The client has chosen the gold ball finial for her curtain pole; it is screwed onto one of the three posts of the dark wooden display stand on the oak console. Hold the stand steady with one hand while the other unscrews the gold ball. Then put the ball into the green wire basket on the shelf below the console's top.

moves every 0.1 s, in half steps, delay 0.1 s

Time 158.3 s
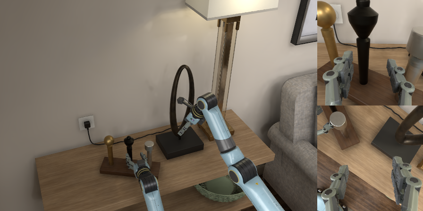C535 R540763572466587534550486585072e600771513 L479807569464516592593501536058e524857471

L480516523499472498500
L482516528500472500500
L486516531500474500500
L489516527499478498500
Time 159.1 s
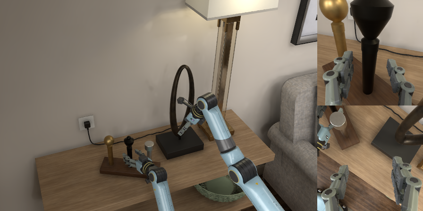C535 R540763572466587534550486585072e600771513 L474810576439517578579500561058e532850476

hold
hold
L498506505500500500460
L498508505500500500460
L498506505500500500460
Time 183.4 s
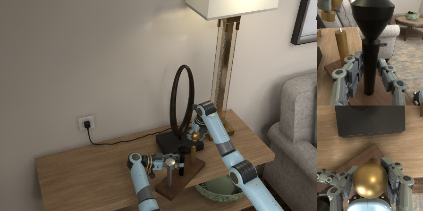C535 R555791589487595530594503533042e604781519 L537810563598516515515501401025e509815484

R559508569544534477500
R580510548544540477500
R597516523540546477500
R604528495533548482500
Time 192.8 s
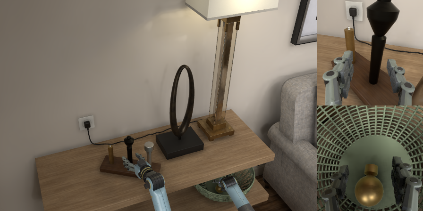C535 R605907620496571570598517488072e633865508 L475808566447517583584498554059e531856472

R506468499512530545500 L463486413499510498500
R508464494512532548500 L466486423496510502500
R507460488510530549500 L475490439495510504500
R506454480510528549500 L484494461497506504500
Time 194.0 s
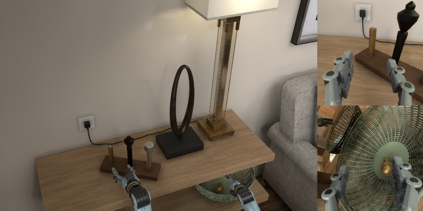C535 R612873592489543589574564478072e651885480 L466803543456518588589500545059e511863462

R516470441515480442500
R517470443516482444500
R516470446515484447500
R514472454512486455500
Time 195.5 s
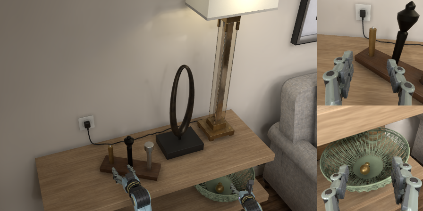C535 R617860571494533594599510503072e655889463 L466803543456518588589500545059e511863462

hold
hold
hold
hold
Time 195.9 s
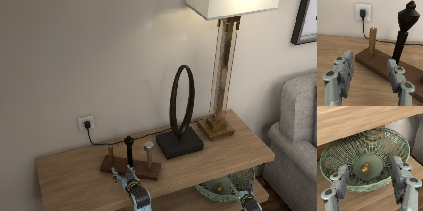C535 R617860571494533594599510503072e655889463 L466804543456518588589500545059e511863462

hold
hold
hold
hold
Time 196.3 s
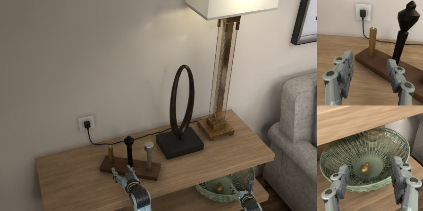C535 R617860571494533594599510503072e655889463 L466804543456518588589500545059e511863462

done
